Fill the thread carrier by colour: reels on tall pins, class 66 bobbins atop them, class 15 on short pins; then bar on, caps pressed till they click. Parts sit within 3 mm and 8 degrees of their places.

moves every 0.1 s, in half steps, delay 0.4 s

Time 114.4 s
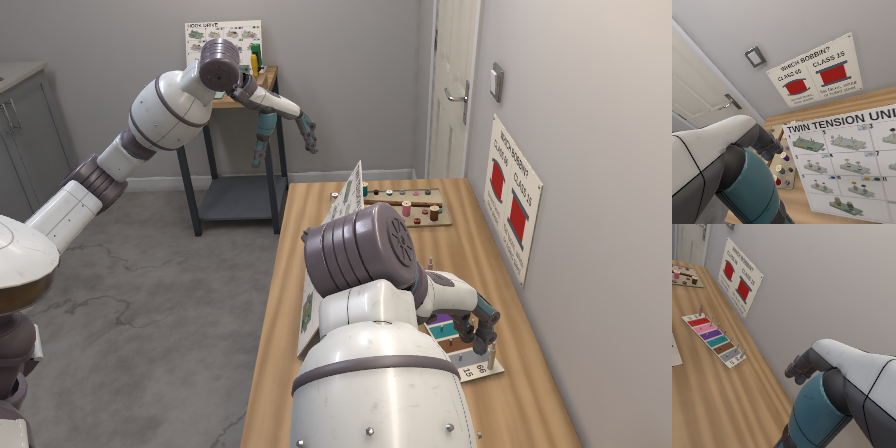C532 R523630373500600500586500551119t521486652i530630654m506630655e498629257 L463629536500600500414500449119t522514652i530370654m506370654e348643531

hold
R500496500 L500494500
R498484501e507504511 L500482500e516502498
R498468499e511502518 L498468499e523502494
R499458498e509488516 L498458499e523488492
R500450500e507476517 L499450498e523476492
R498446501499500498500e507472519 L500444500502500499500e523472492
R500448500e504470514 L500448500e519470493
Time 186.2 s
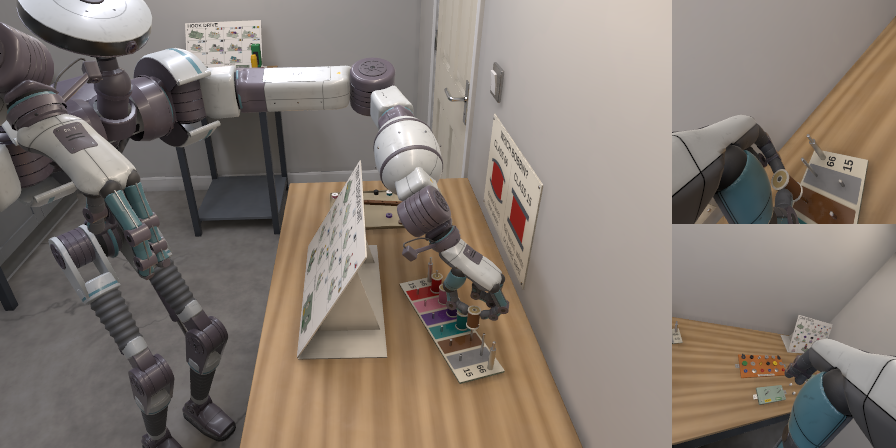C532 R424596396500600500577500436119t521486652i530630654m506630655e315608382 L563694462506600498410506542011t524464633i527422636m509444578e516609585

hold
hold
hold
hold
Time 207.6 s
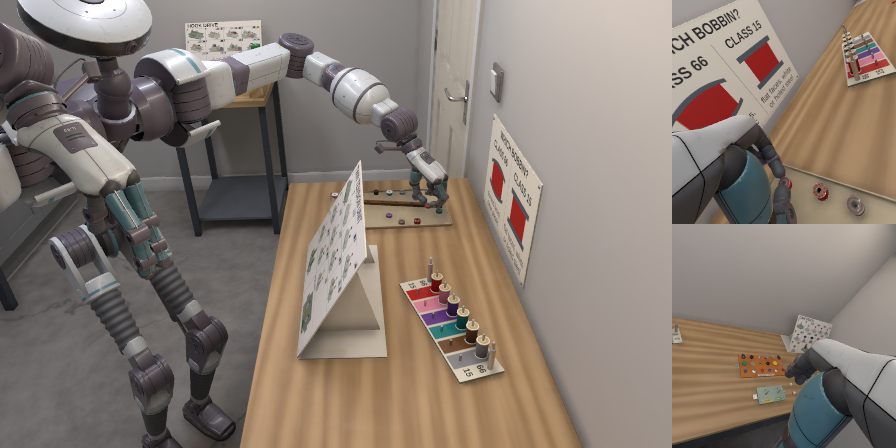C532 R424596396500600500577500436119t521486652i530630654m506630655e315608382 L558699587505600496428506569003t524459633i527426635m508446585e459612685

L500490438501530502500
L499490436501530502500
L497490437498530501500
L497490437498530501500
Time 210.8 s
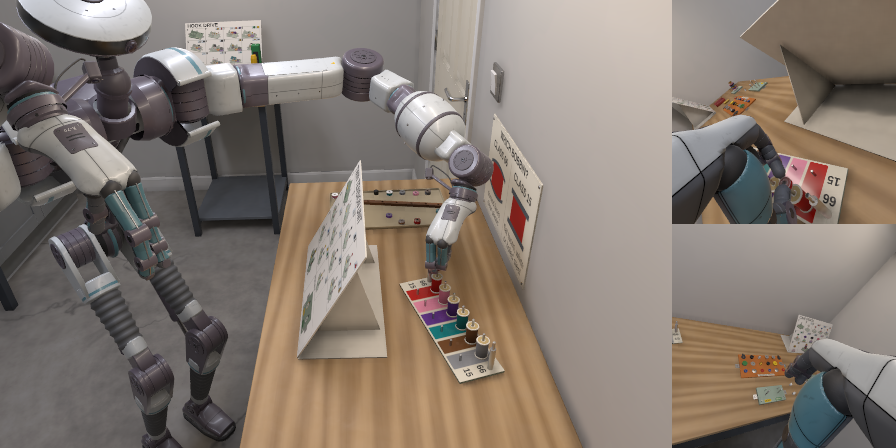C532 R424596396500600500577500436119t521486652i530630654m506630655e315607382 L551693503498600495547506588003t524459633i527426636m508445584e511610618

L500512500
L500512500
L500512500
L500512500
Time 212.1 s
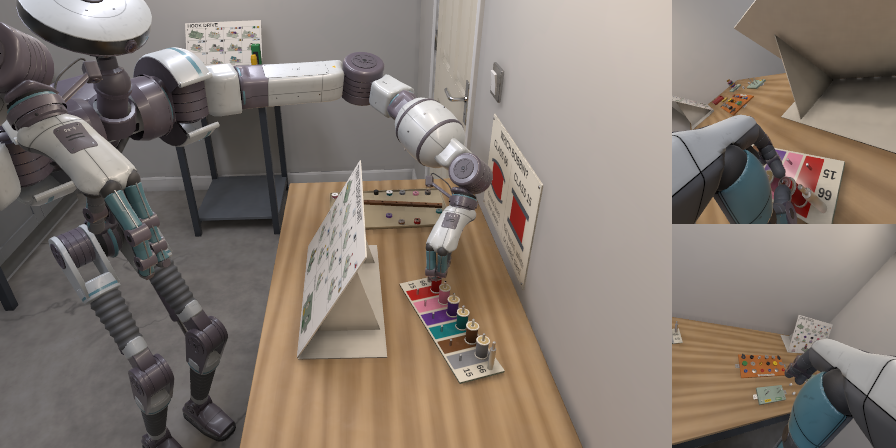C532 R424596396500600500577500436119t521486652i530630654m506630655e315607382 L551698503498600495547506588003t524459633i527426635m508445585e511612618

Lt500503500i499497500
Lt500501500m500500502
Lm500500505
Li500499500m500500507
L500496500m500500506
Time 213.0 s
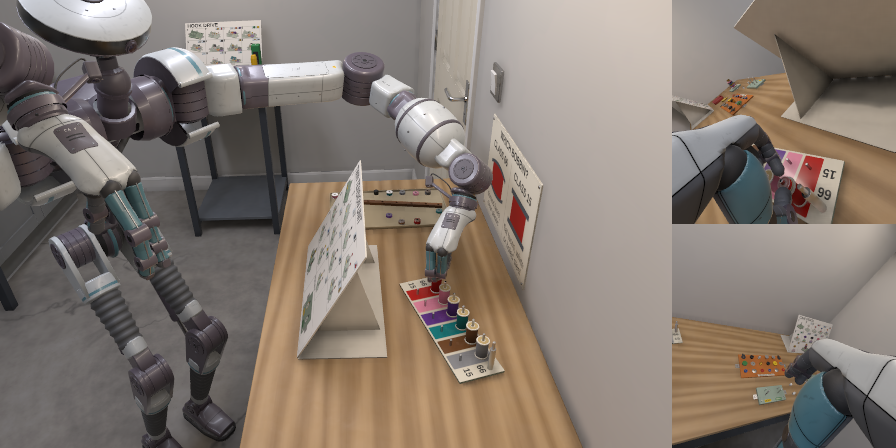C532 R424596396500600500577500436119t521486652i530630654m506630655e315607382 L551698503498600495547506588008t524462633i526422635m508446590e511613618

L492474585500504500500
L494488599501504502500
L495498603501506502500
L494506601501506502500e465498568
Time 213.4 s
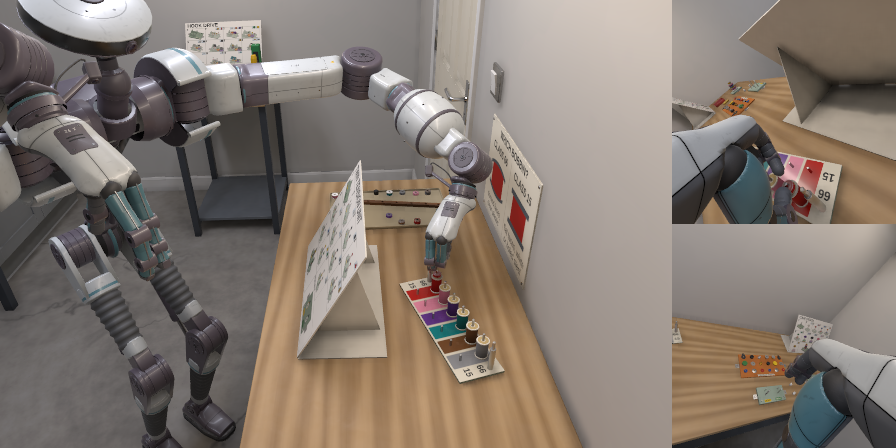C532 R424596395500600500577500436119t521486652i530630654m506630655e315608382 L550690510498600495548505587008t524462633i526422635m508446592e509609625

L496510601501506502500e464498564
L496508601501506502500e466500557
L496510601502506501500
L499512602502506501500
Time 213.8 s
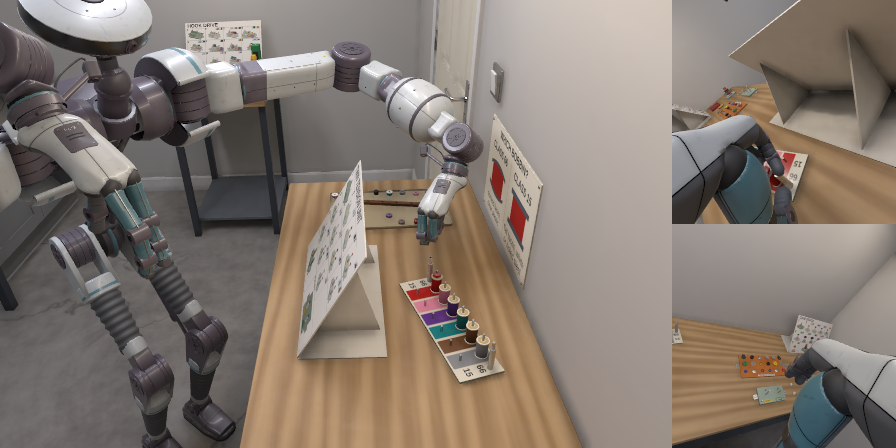C532 R424596396500600500577500436119t521486652i530630654m506630655e315608382 L549689532498600494551506586008t524462633i526422635m508446592e502609641

L499512602501506502500
L501512601500506500500
L501512601502506499500
L501512601502506501500
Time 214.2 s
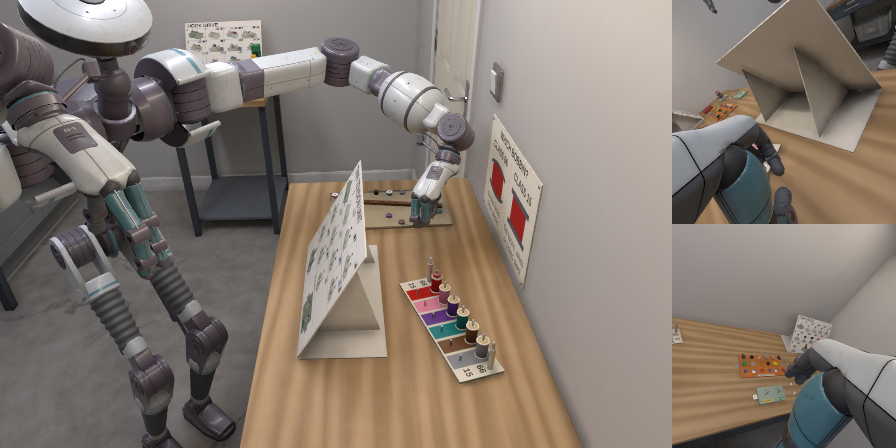C532 R424596396501600500577500436119t521486652i530630654m506630655e315608382 L548690551498600495555506584008t524462633i526422635m508446592e495609651

L502510599502506501500
L505510600502506501500
L507512600501508502500
L508510599500508500500
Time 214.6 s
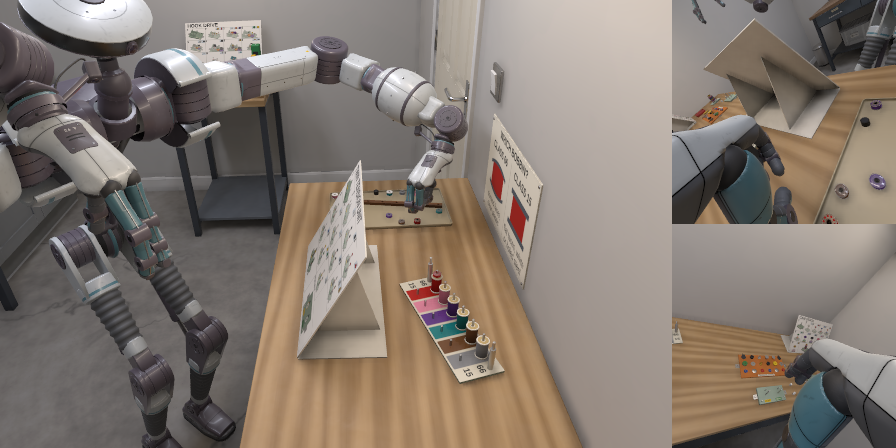C532 R424596396501600500577500436119t521486652i530630654m506630655e315608382 L549693576497600494559506581008t524462633i526422635m508446592e485610664

L510510599502508499500
L510512599502508499500
L513516594502508501500
L513522586502506501500
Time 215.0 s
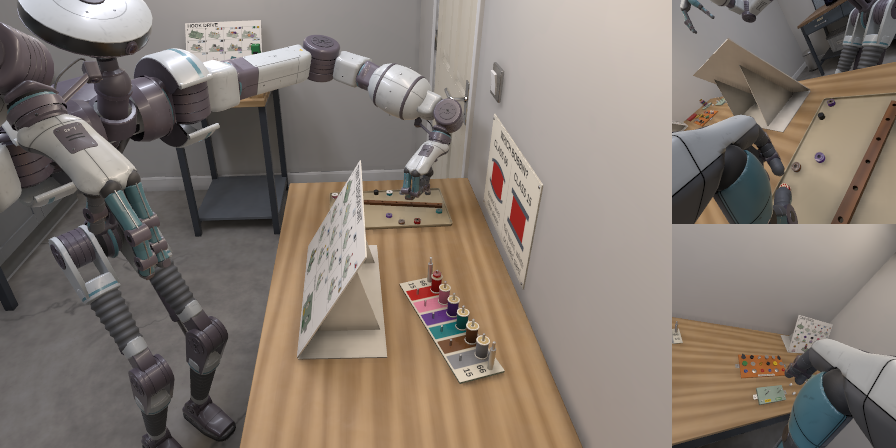C532 R424596396500600500577500436119t521486652i530630654m506630655e315608382 L550695598497600494563507577008t524462633i526422635m508446592e479610670

L513532563502506499500
L509540541
L507536519
L504530505
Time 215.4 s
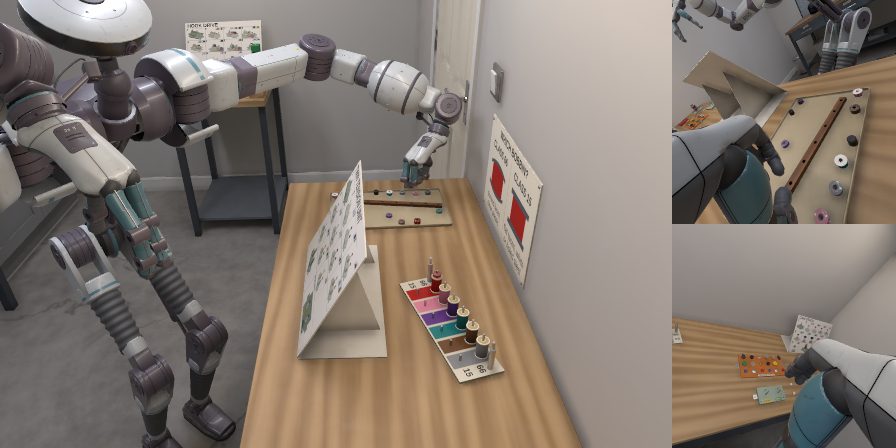C532 R424596396501600500577500436119t521486652i530630654m506630655e315608382 L553699619496600494567507574008t524462633i526422635m508446592e477611671

L499522498
L499518498
L500514500
L500510500
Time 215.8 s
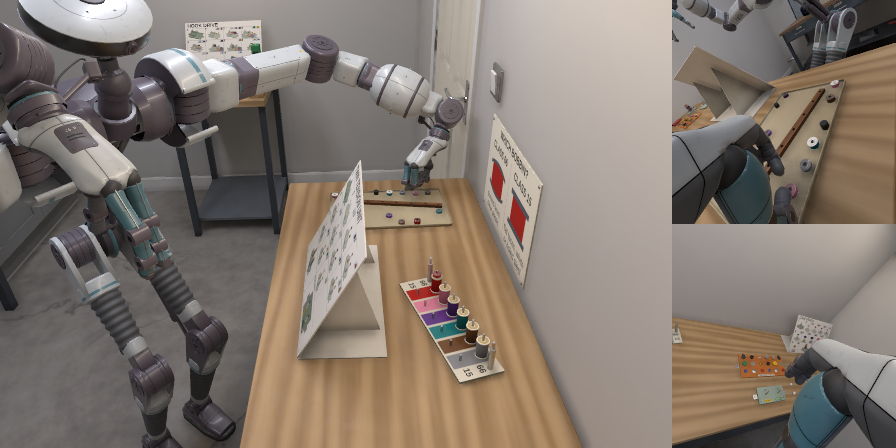C532 R424596396500600500577500436119t521486652i530630654m506630655e315608382 L554706625496600495568506573008t524462633i526422635m508446592e479612669

hold
hold
hold
Lt500496500i500504500
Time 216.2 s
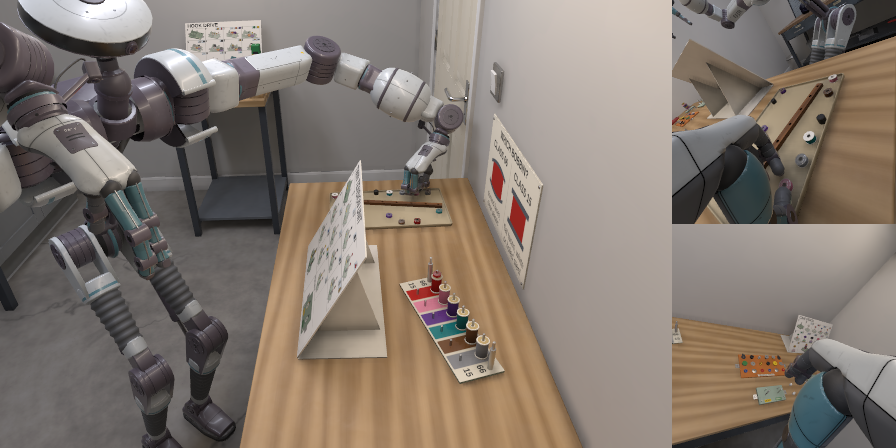C532 R424596396500600500577500436119t521486652i530630654m506630655e315608382 L554709624496600495568506573008t524462633i526422635m508446592e480612669

Lt500495500i500505500
L501500502i501505500
Lt500497500i501505500
Lt500501499i500502499
Lt500499498i500503498m500500497
L500492500m500501496
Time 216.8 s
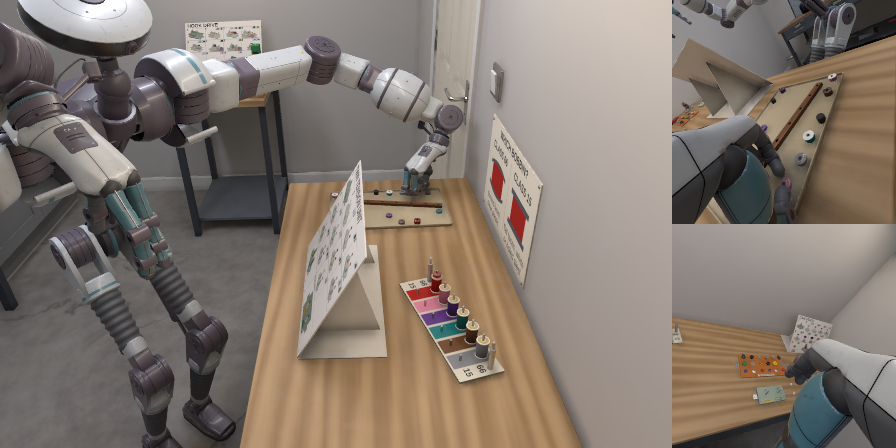C532 R424596396500600500577500436119t521486652i530630654m506630655e315608382 L554710624497600495568506573003t524458633i527425636m508446592e480612669

L499476498t501496499i501503499
L497462482m500500496
L492454457500496500500m500500496
L491460430500494500500
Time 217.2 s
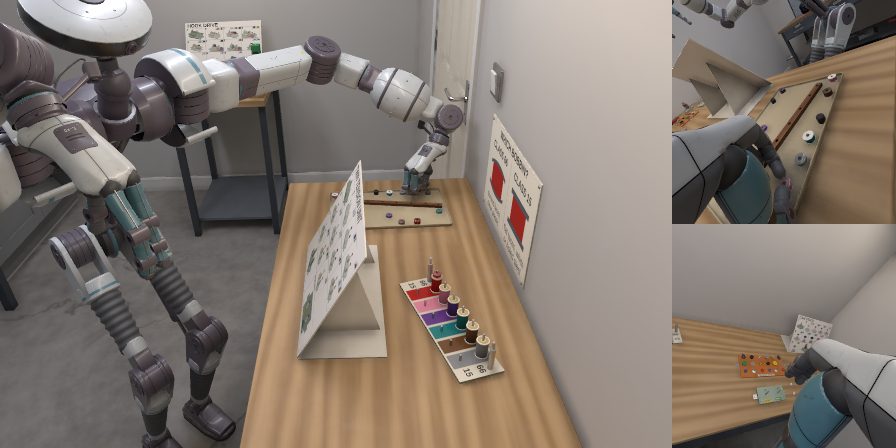C532 R424596396500600500577500436119t521486652i530630654m506630655e315608382 L554709625497600495568506573003t524460633i527427635m508446591e480612669

L490472411501492502500t500497499m500499497
L492482403501490502500
L494484402498490501500
L494486402498492501500
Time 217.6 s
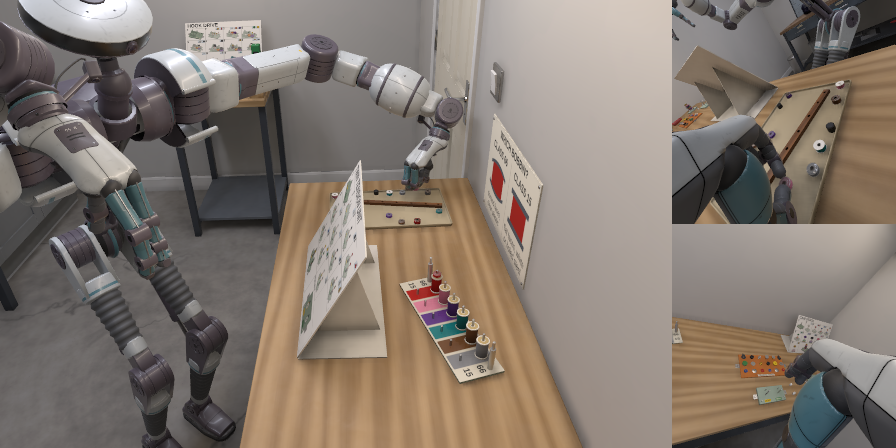C532 R424596396500600500577500436119t521486652i530630654m506630655e315608382 L553702620497600495567505574003t524459633i527426636m509446586e478611671

L495486400498494501500
L497488399498492501500
L499488399498492499500
L500488401498494499500
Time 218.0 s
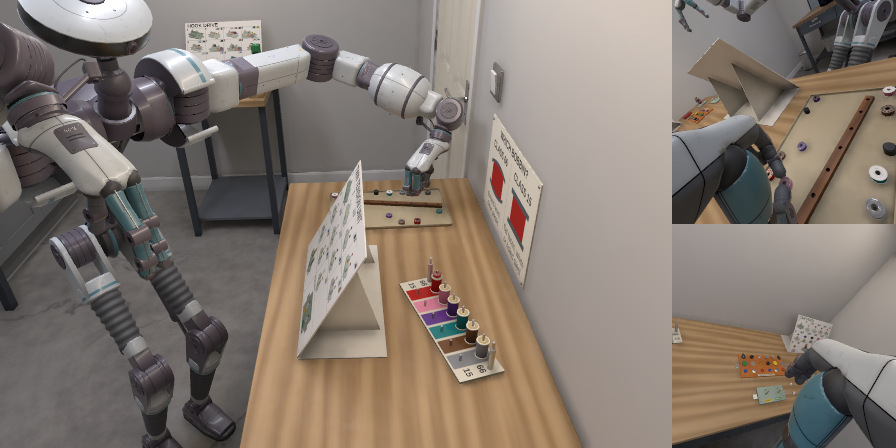C532 R424596396500600500577500436119t521486652i530630654m506630655e315608382 L551697597497600496562505579003t524459633i527426636m509445584e481611668

L500488401498494501500e532498464
L500488401498492501500
L502484400499492498500
L502488402499494498500
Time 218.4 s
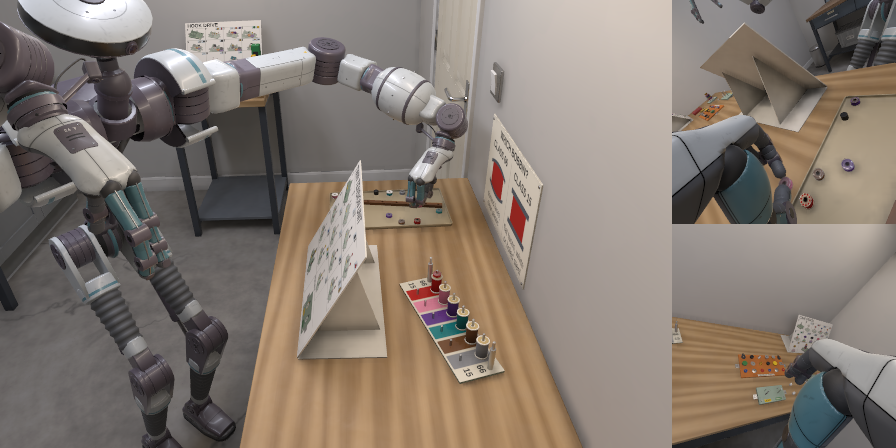C532 R424596396500600500577500436119t521486652i530630654m506630655e315608382 L550694578497600496558505581003t524459633i527426636m509445584e486612663

L504488399498494499500
L504488399498494501500e537498444
L504488399498494501500e537496440
L506488399e535498439
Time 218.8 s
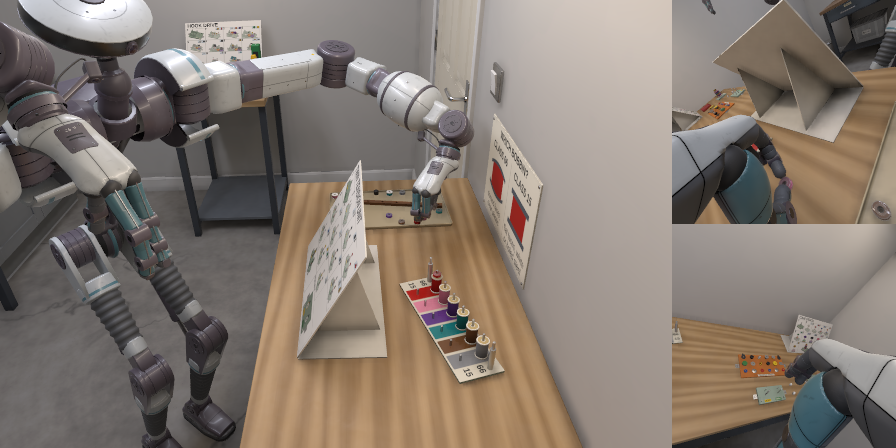C532 R424596396500600500577500436119t521486652i530630654m506630655e315608382 L550691553497600496553505585003t524459633i527426636m509445584e495612651

L504490401499496498500e533500437
L506490401499494498500e530500436
L506492401500494500500e530500429
L507498403500494500500e528502428
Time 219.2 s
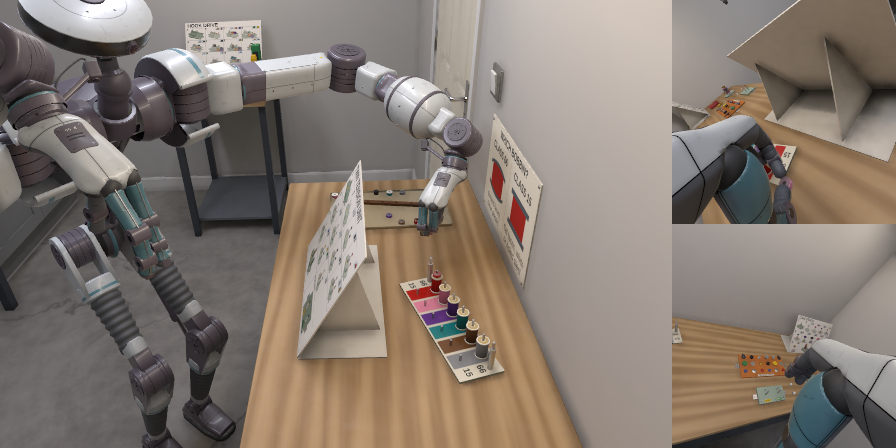C532 R424596396500600500577500436119t521486652i530630654m506630655e316608382 L551688531497600495549506587003t524459633i527426636m509445584e503612638

L507502405e524504429
L507510419498498499500e520506436
L505522441498498499500
L505526464
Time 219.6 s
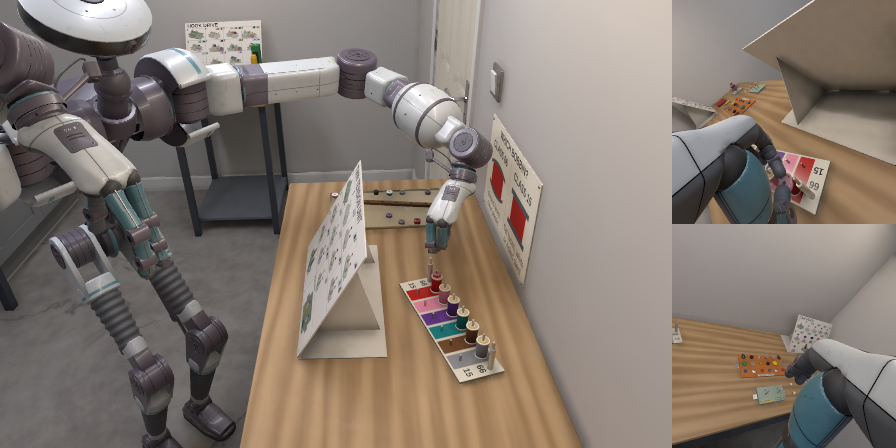C532 R424596396500600500577500436119t521486652i530630654m506630655e315608382 L552686512497600495547506588003t524459633i527426636m509445584e508612626

L503524487
L500516500
L501506502
hold
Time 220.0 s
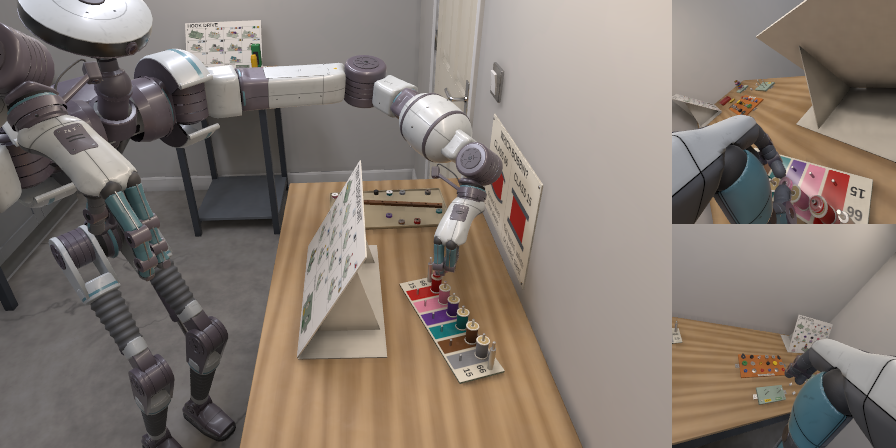C532 R424596395500600500577500436119t521486652i530630654m506630655e315608382 L553689493497600495544506589003t524459633i527426636m509445584e513614610

hold
hold
L500502500
L502504499
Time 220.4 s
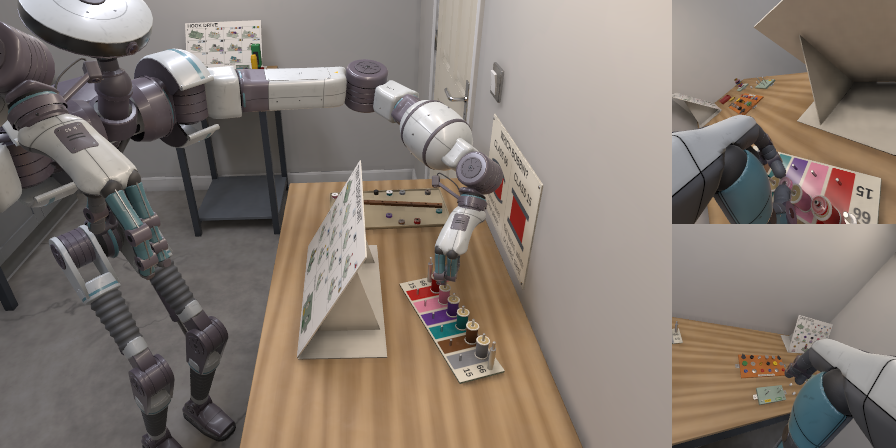C532 R424596396500600500577500436119t521486652i530630654m506630655e315608382 L553692492497600494544506589003t524459633i527426636m509445584e513615610

L502506501
L500508500
L500510500
L500510500
L500512500
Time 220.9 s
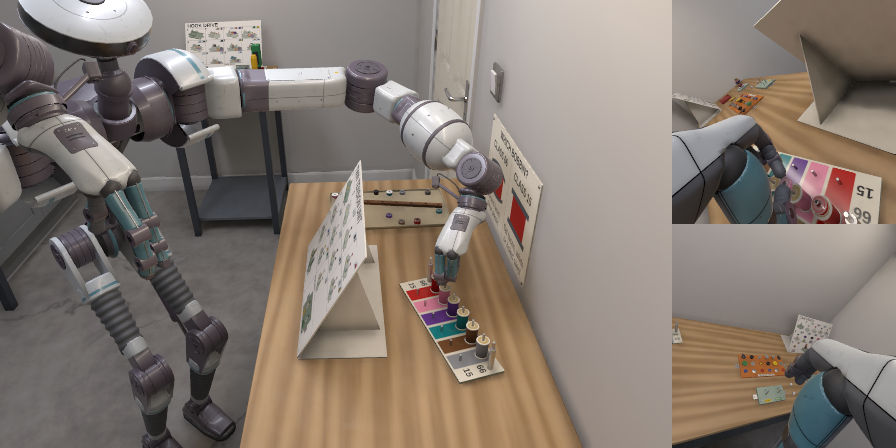C532 R424596396500600500577500436119t521486652i530630654m506630655e315608382 L554693492498600494544506589003t524459633i527426636m509445584e513616610

L500512500
L500510500
L500510500
L500510500
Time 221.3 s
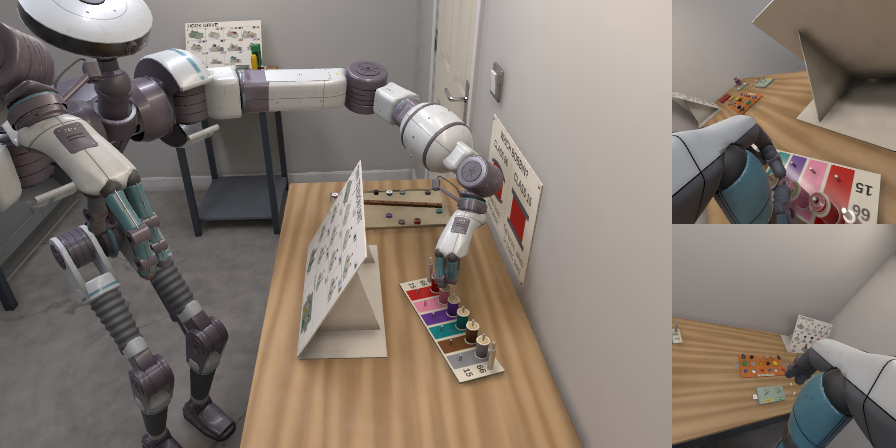C532 R424596396500600500577500436119t521486652i530630654m506630655e315608382 L554695492497600494544506589003t524459633i527426636m509445584e513616609

hold
hold
hold
hold
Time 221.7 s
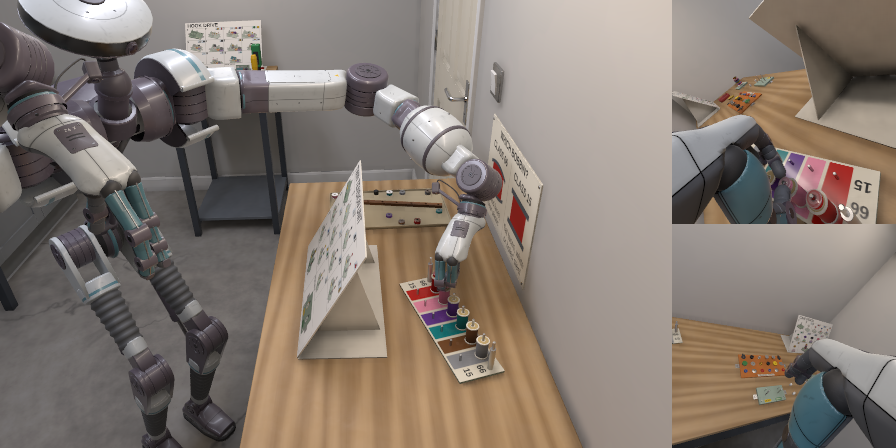C532 R424596396500600500577500436119t521486652i530630654m506630655e315608382 L554697492498600494544506589003t524459633i527426636m509445584e513618609

Lt501498499i500502499
Lt500499500i500501500
Lt500501500i500499500
L500502500
Lt500502500i500498500
Lt500502500i500498500
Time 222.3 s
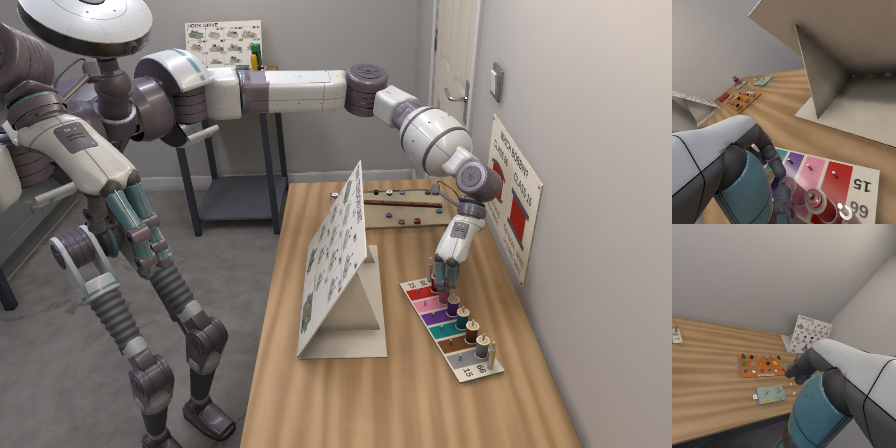C532 R424596396500600500577500436119t521486652i530630654m506630655e315608382 L554697492498600494544506589003t524459633i527426636m509445584e513618609

Lt500503500i500496500
Lt500502500i499497500m500500503
Lt500501500m500501506
Lm500500507
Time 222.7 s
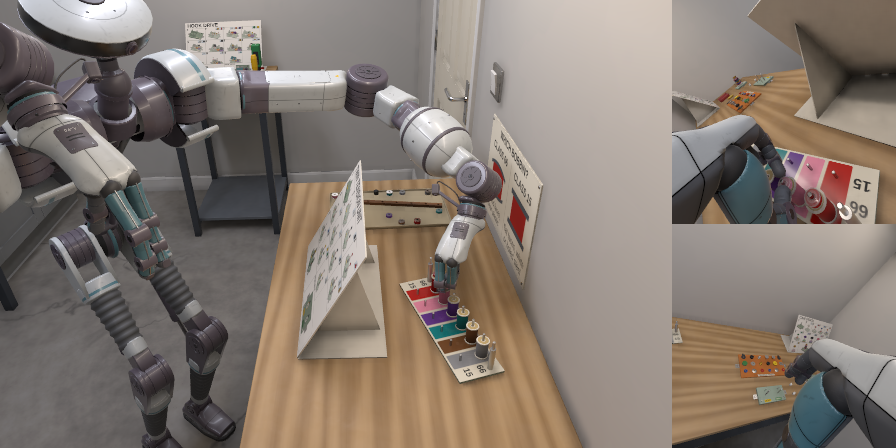C532 R424596396500600500577500436119t521486652i530630654m506630655e315608382 L554698492498600494544506589006t524461633i527425636m509445584e513618609

L500496500m500500506
L500480500e501484502
L498466509
L495454535m500500501
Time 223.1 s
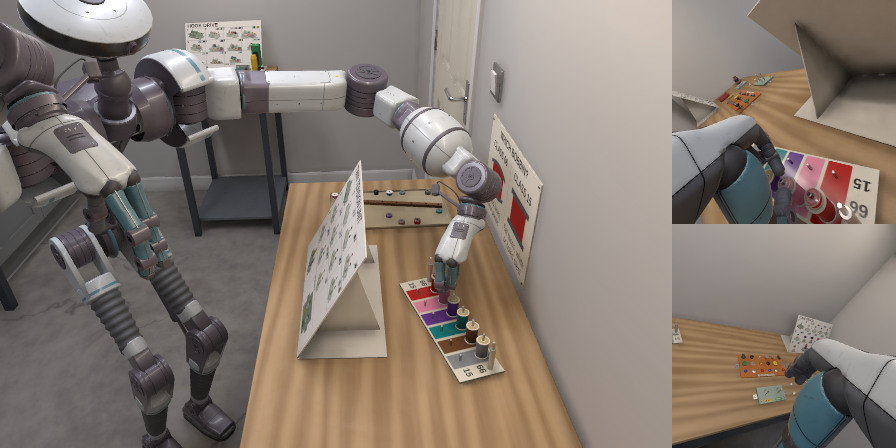C532 R424596396500600500577500436119t521486652i530630654m506630655e315608382 L554698492498600494544506589008t524462633i526422636m509446589e513618609

L491460565
L489474588
L484492600e468490588
L480504603e465490586
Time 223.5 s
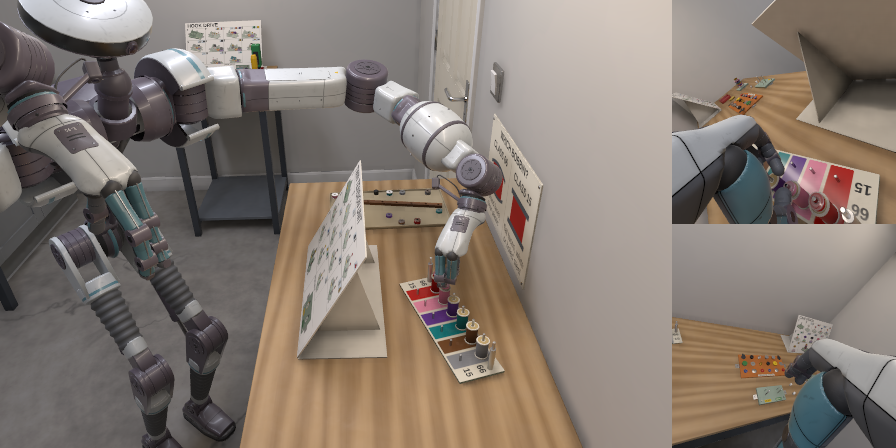C532 R424596395500600500577500436119t521486652i530630654m506630655e315608382 L553691495498600495544506589009t524462633i526422636m509445592e512614613

L480508601
L478512603502498501500
L480510601
L476512602
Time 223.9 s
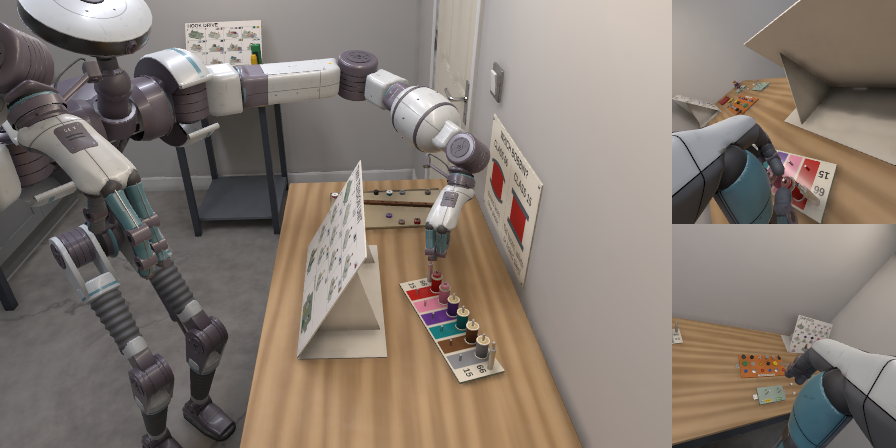C532 R424596396501600500577500436119t521486652i530630654m506630655e315608382 L551688513498600494544506589009t524462633i526422636m509446593e508613627

L476512602
L476512602
L474512601
L471512599
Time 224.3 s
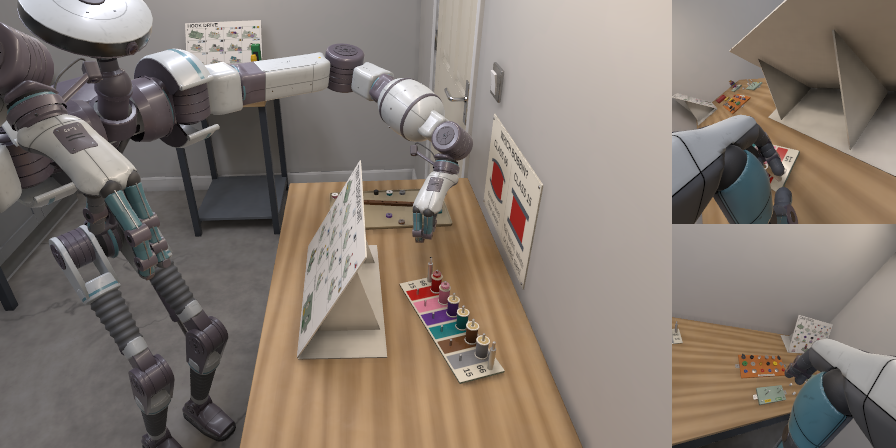C532 R424596396501600500577500436119t521486652i530630654m506630655e315608382 L545691538499600495543506590009t524462633i526422636m509446593e496612650

L471512599
L471512599
L471516599
Re498500501 L470520593500498500500e441494549
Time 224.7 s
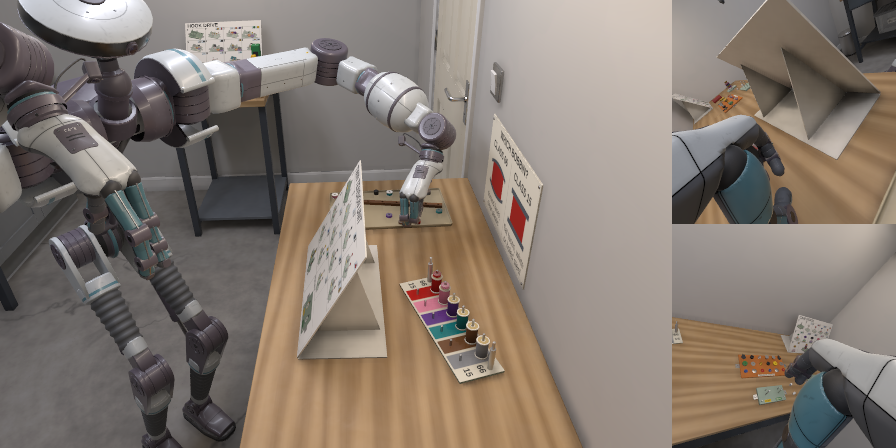C532 R424596396501600500577500436119t521486652i530630654m506630655e315608382 L541693558498600495543506590009t524462633i526422636m509446593e487612662

L471526583e447498541
L478536562
L484544542
L495538518
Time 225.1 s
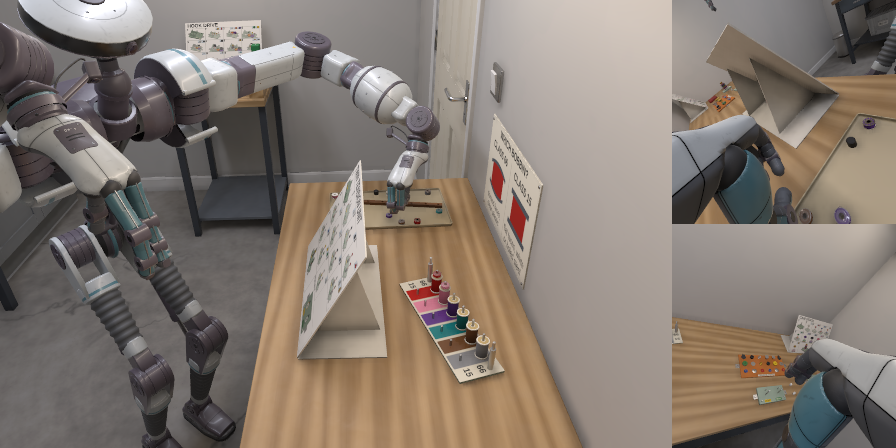C532 R424596396501600500577500436119t521486652i530630654m506630655e315608382 L533697582499600494543506590009t524462633i526422636m509446593e470609677

L499528504
L500522500
L500518500
L500512500
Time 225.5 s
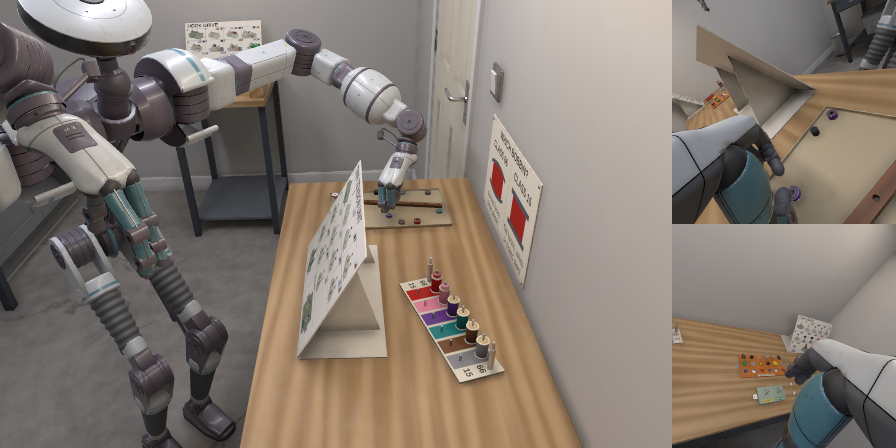C532 R424596396500600500577500436119t521486652i530630654m506630655e315608382 L530705592499600494542506590009t524462633i526422636m509446593e466609681

L500508500
hold
hold
Lt500499500i500502500
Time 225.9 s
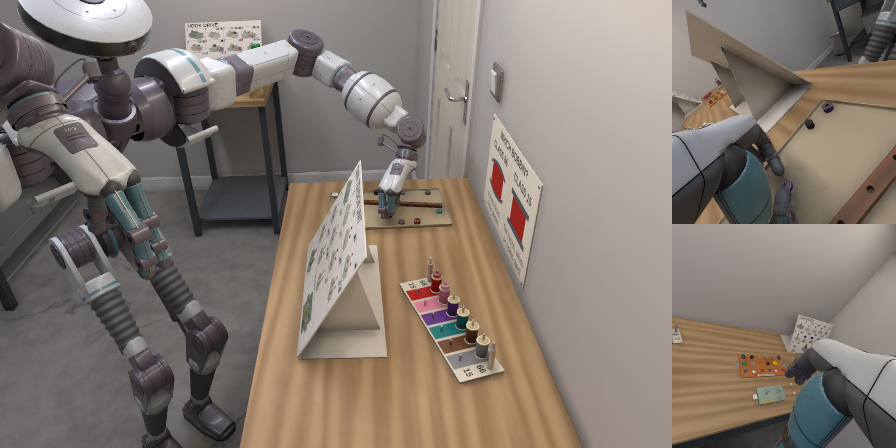C532 R424596396500600500577500436119t521486652i530630654m506630655e315608382 L530709592498600495542506590009t524462633i526422636m509446593e467609680

Lt500496500i501505500
L499500498t500495500i501506500
Li501506500
Lt500501500i500501499
Lt500499499i500502498m500500499
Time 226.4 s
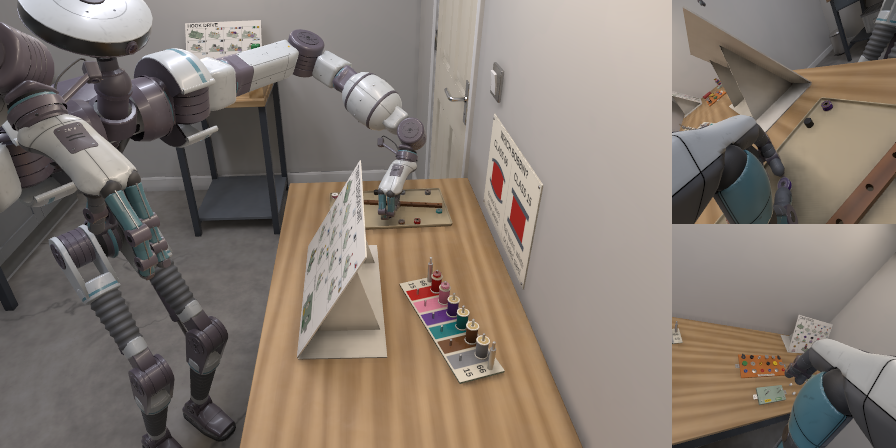C532 R424596396500600500577500436119t521486652i530630654m506630655e315608382 L530710592498600495543506590008t524462633i526422636m509446593e467609680

Li500502498m500501496
L500490500t500497499i500503499
L502474499m500500496
L503456481m500500496
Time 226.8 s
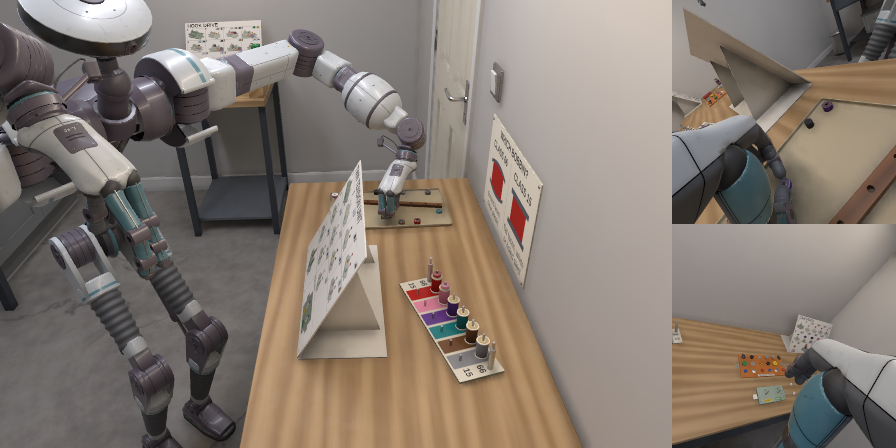C532 R424596396500600500577500436119t521486652i530630654m506630655e315608382 L530710592498600495543506590004t524460633i527427635m509445593e467609680

L507446457m500500496
L512452430m500500496
L517466410501500502500
L520478399
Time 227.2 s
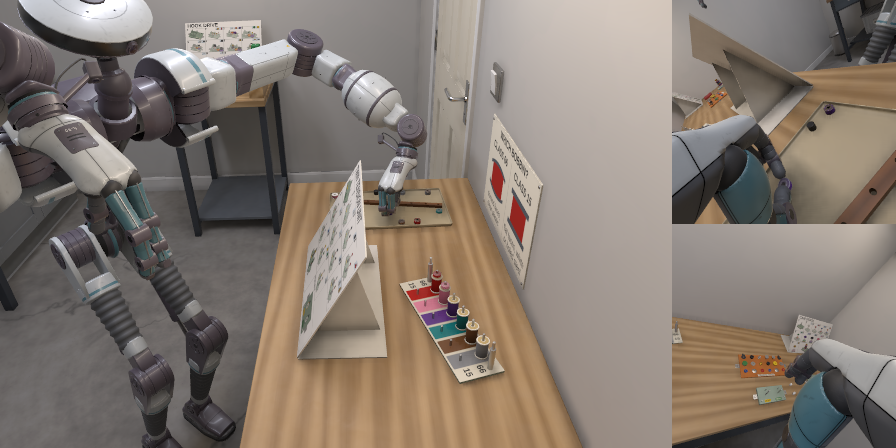C532 R424596396500600500577500436119t521486652i530630654m506630655e315608382 L530704590498600494543506590003t524460634i527427636m509446587e466609680

L524482398
L523484401
L523482401
L524484400
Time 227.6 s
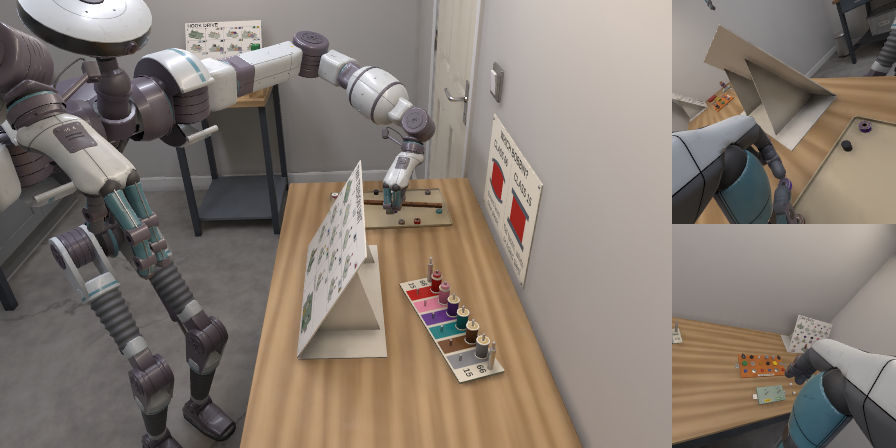C532 R424596396500600500577500436119t521486652i530630654m506630655e315608382 L533696572498600495542506590003t524460634i527427636m509446584e475610673

L526484399499498498500t501497498m500499500e553500438
L524486400e554496431
L526482399
L524486400
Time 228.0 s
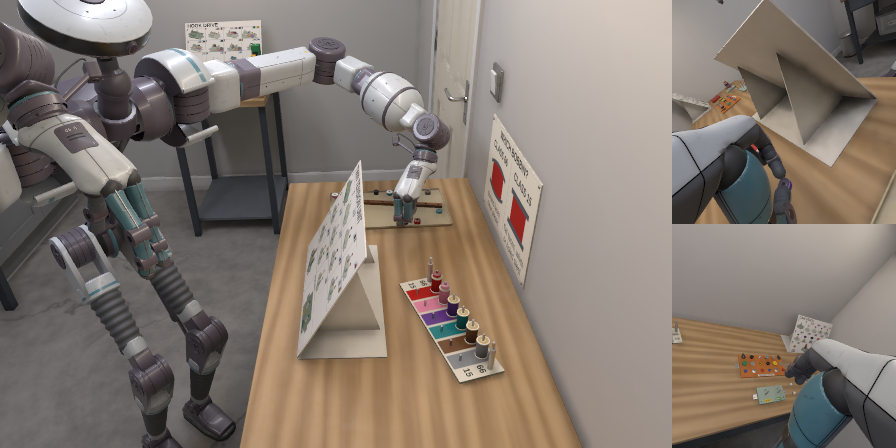C532 R424596396500600500577500436119t521486652i530630654m506630655e315608382 L538692550497600495542506590003t524460634i527427636m509446584e488612660

L524486400
L526488399e542498420
L528488399e539496417
L528488399e536498413
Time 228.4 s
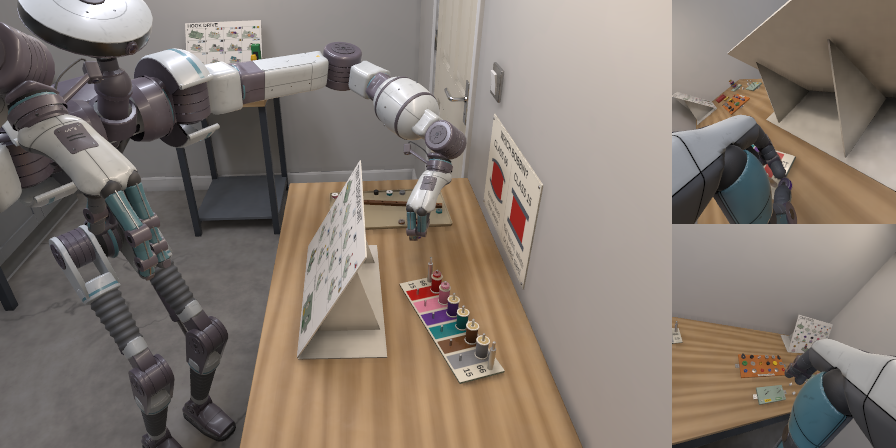C532 R424596396500600500577500436119t521486652i530630654m506630655e315608382 L543689531498600495542505591004t524460633i527427636m509445583e497612648

L527494401498498501500e534502412
L527498403e530504411
L527504408e524508413
L522512421e516508423
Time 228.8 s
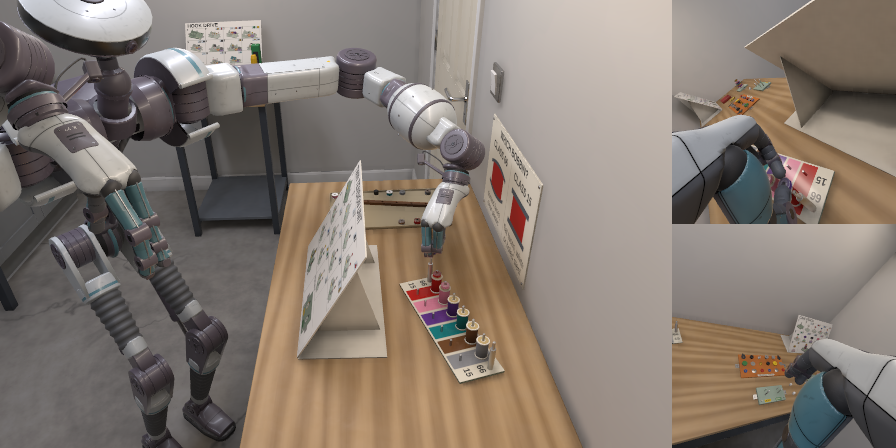C532 R424596396500600500577500436119t521486652i530630654m506630655e315608382 L549686509498600495542505591004t524460633i527427636m509445584e507612630

L515526442
L509528466
L503528489
L502516499
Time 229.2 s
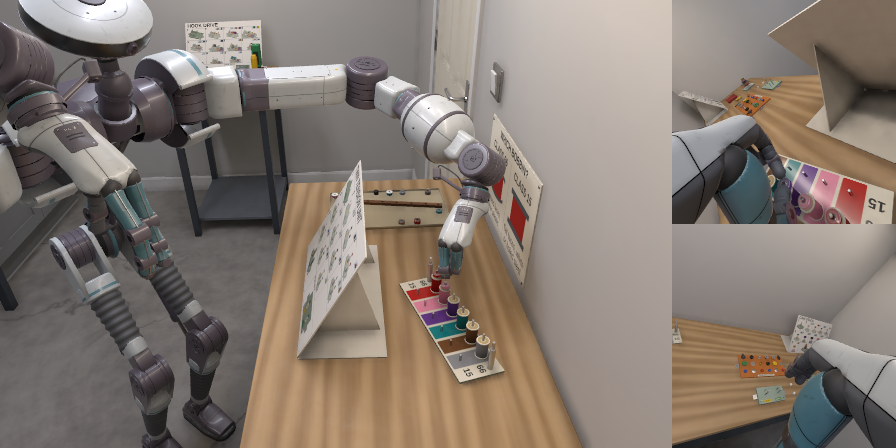C532 R424596396500600500577500436119t521486652i530630654m506630655e316608382 L555687486497600495541506591004t524460633i527427636m509445584e514613605

L501508504499500498500
hold
hold
hold
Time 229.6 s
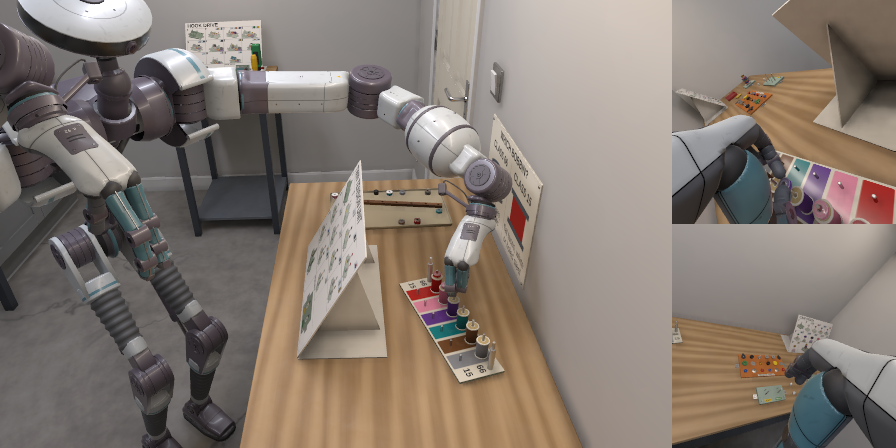C532 R424596396500600500577500436119t521486652i530630654m506630655e315608382 L556692481497600494541506591004t524460633i527427636m509445584e515616600

hold
L500502500
L500504500
L500508500
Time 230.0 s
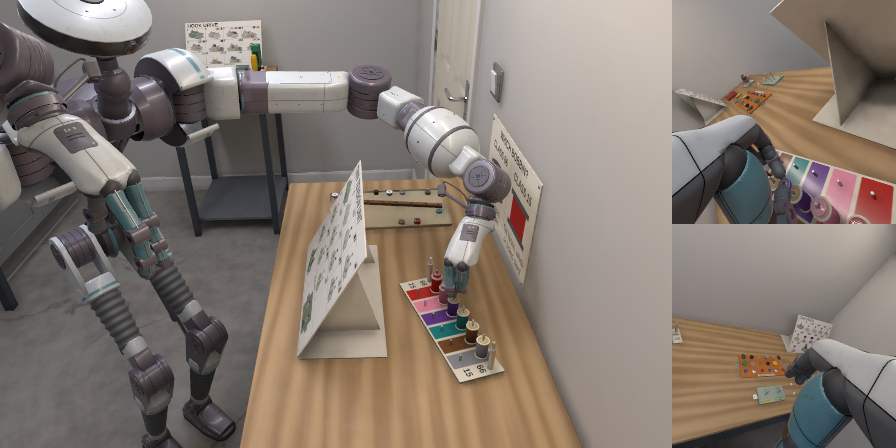C532 R424596396500600500577500436119t521486652i530630654m506630655e315608382 L556692481498600494541506591004t524460633i527427636m509445584e515616600

L500510500
L500510500
L500510500
L500512500
L500512500
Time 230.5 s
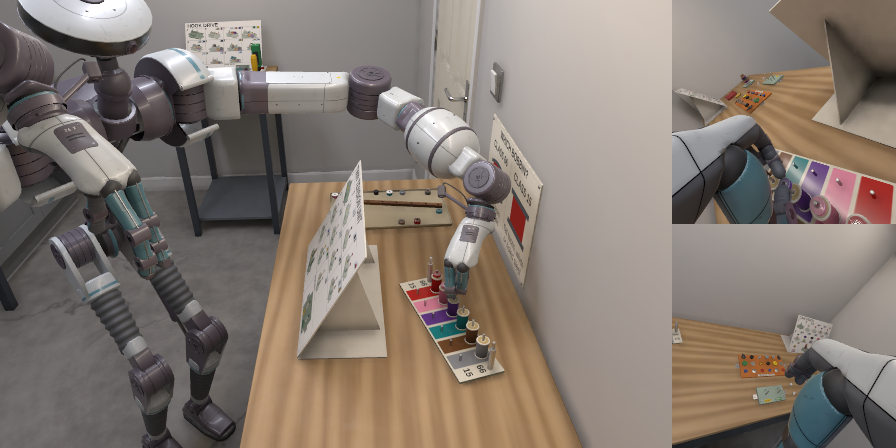C532 R424596396500600500577500436119t521486652i530630654m506630655e315608382 L556693481498600494541506591004t524460633i527427636m509445584e515617600

L500512500
L500510500
hold
hold
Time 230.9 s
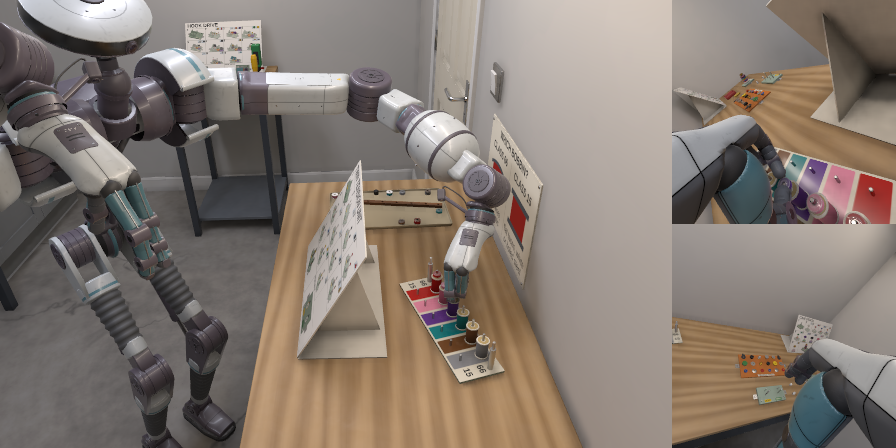C532 R424596396500600500577500436119t521486652i530630654m506630655e315608382 L556696481498600494541506591004t524460633i527427636m509445584e515618599

Lt500498499
Lt500499500i500501500
Lt500501500i500499500
hold
